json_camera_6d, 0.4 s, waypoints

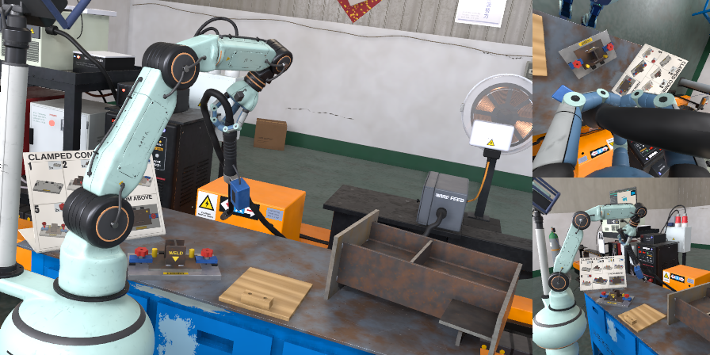R -136 -140 1573, -64 75 18, -62 -64 46, 0, tips 0 -8 133, 4 2 132, -6 1 132. Base. Camera 1624, 13 -96 -26
{"arm": {"position": [-0.136, -0.140, 1.573], "rotation": [-0.458, -0.177, -0.871, -0.619, -0.639, 0.456], "gripper": 0.000, "thumb": [0.000, -0.008, 0.133], "index": [0.004, 0.002, 0.132], "middle": [-0.006, 0.001, 0.132]}, "base": [0.000, 0.000, 0.000]}

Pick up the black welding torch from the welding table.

{"arm": {"position": [-0.135, -0.145, 1.570], "rotation": [-0.464, -0.134, -0.876, -0.628, -0.648, 0.431], "gripper": 0.010, "thumb": [0.000, 0.008, 0.121], "index": [-0.013, -0.007, 0.115], "middle": [0.013, -0.008, 0.115]}, "base": [-0.015, -0.010, 0.000]}
